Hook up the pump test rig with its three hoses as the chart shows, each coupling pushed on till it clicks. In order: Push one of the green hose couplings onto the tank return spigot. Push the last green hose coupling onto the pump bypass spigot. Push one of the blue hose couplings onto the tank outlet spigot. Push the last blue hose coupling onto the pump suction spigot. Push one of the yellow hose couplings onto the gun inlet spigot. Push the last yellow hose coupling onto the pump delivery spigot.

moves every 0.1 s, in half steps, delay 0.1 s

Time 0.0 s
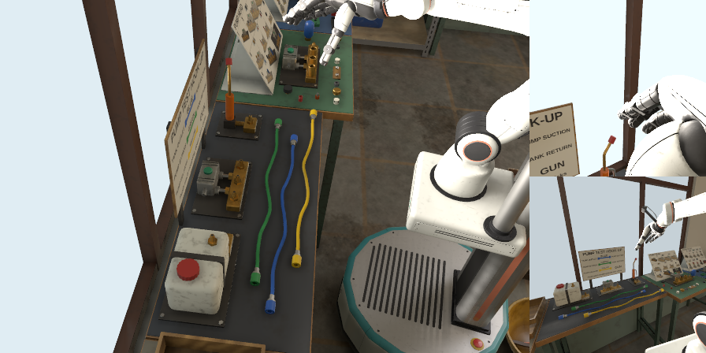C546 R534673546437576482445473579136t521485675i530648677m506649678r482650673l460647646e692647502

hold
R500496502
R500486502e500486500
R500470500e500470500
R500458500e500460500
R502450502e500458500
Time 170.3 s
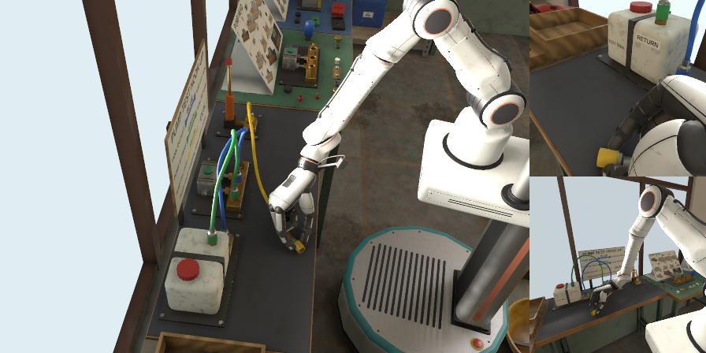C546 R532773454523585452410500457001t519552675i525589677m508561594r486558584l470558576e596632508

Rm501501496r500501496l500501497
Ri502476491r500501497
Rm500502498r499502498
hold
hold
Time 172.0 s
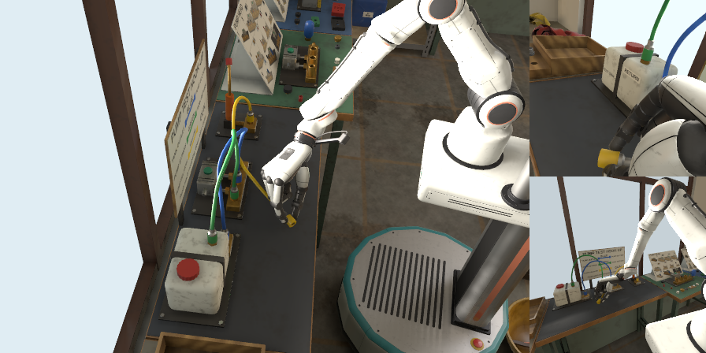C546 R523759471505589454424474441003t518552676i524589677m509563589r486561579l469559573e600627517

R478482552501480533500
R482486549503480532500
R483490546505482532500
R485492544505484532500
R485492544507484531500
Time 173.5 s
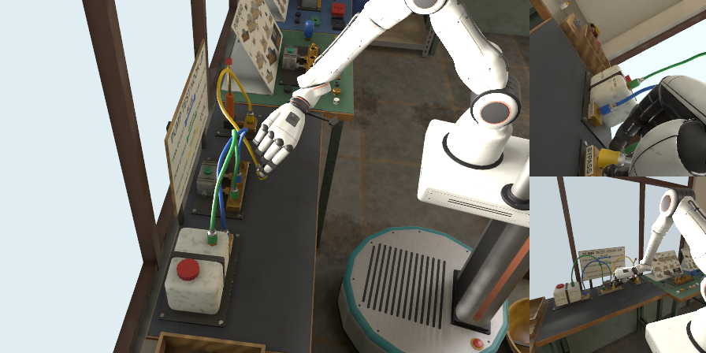C546 R507754506443579477485462409003t518552676i524589677m509563589r486561579l469559573e600630533

R488498531526506525500t504524491
R488496529526508525500
R489496527526510525500
R491496526525512523500
R492494522525516521500
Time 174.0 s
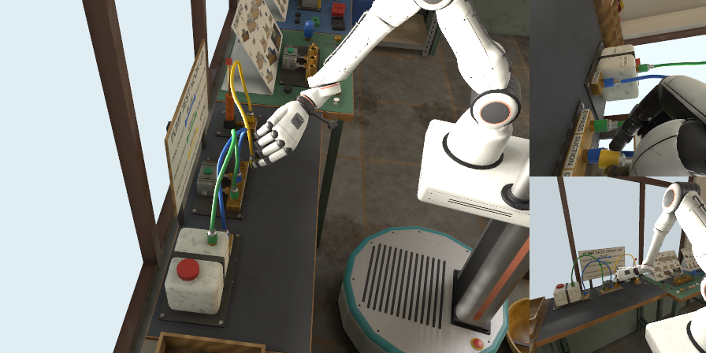C546 R502754515425566499485481403002t517553675i524589677m509563589r486561579l469559573e604626532

R494496520523516522500
R495498515520514516500
R496496511515512511500
R499496506510508508500
hold
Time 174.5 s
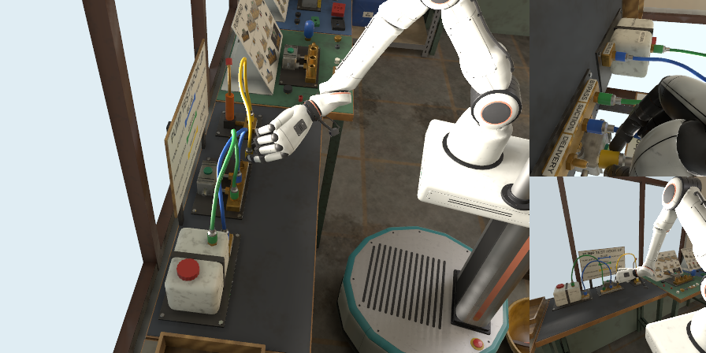C546 R500752520418554518475494403002t516553675i524589677m509563589r486561579l469559573e605625528

hold
hold
R500498502
R497500503496502501500
R487502505491504498500
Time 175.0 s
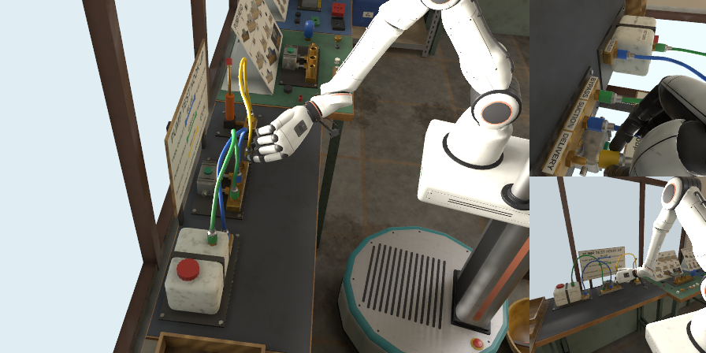C546 R499753520418553518474493404002t516553675i524589677m509563589r486561579l469559573e605625528

R479504507489506496500
R477506509489506498500
R483510506492504500500
R493506504496502501500
hold
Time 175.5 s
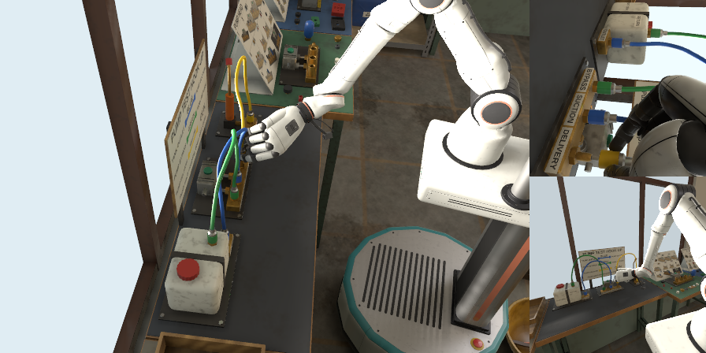C546 R494755521419557517470486406002t516553675i524589677m509563589r486561579l469559573e601629530

R502498500
hold
hold
Rt507524491
hold
R502498502
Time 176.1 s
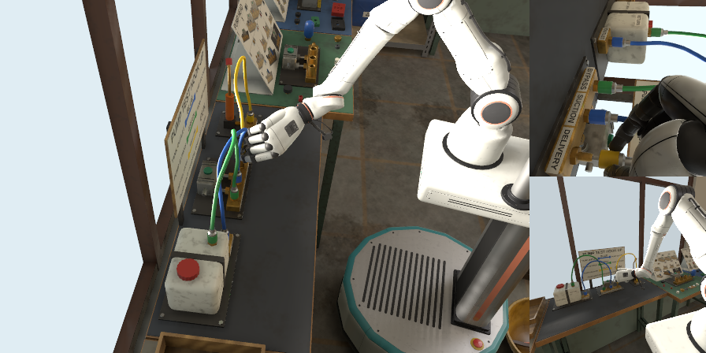C546 R494755521419556517470486406002t517552675i524589677m509563589r486561579l469559573e600629530

R502502502500502500500
R502508502498502498500
R502512500
R502516502
R504518499
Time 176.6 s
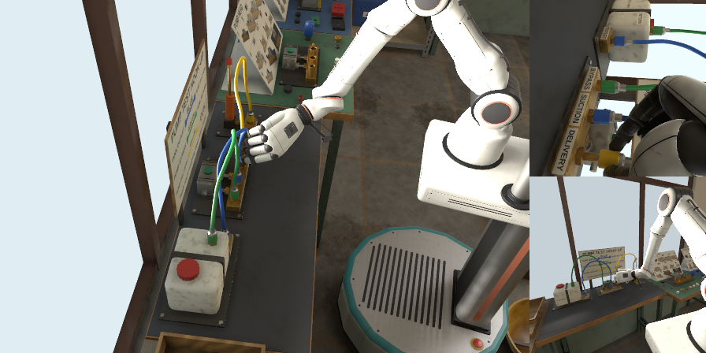C546 R494758521420557518469486406002t517552675i524589677m509563589r486561579l469559573e599631530

R504518499
R502516502
R504514501
R504510501
hold
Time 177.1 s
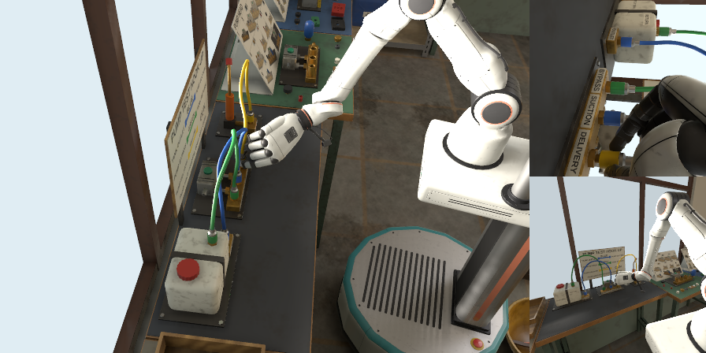C546 R494762521420557518469486406002t516553675i523589677m509563589r486561579l469559573e596633531

Rt508526491
hold
hold
hold
hold
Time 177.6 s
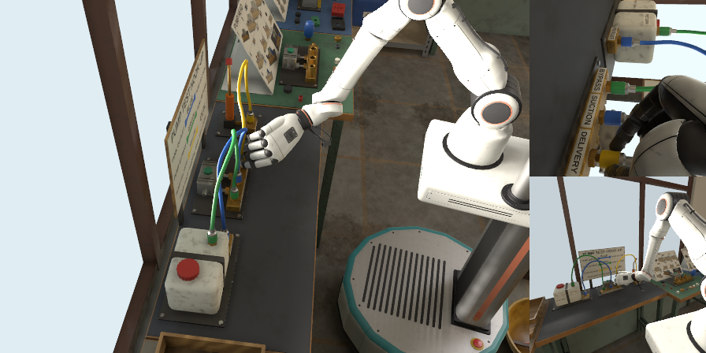C546 R494762521420557518469486406002t516553675i523589677m509563589r486561579l469559573e596633531

hold
R502498502t504513496i501488496
R502496502t500499500i500499500
R500490500500498500500i500501500
R498484500502494500500t500499500i500501500
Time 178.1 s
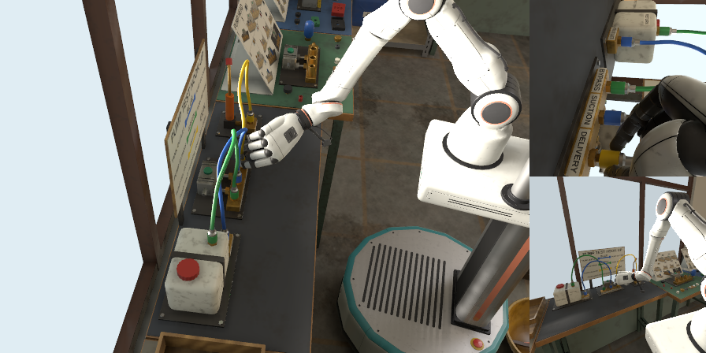C546 R494761521420557517470486406005t516551676i523591677m509563589r486561579l469559573e597633531

R496476501502492500500t500499500i500502500
R496474501500490502500
R496476501500490502500
R498482502500492500500t502494500m500499506r500497504l500499502
R500488502t504492500i499500500m500498510r500496505l501497508
